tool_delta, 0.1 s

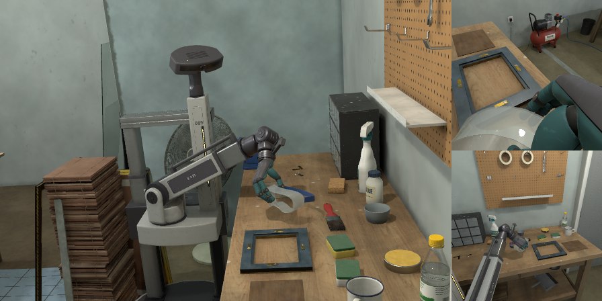R 114 641 1616, 44 82 -37, -80 16 -58, 36, tips 16 18 122, 21 68 123, 3 69 123, -13 66 120, -28 65 108. Camera 745, -3 27 96, 100 10 0

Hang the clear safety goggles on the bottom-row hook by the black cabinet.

R509498485500500500485t499520495i500489498m501494498r500495499l500501500
